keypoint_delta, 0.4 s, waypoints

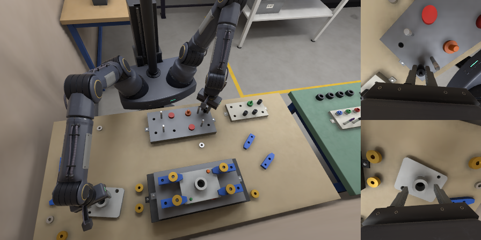R -274 769 69, 0 100 0, -89 0 -46, 68. L 177 775 513, 0 100 0, -83 0 56, 21. Base. Camera 833, 5 87 50, 100 -6 0

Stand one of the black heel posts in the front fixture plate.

R500500500 L500509500517500489482500513 B500500500
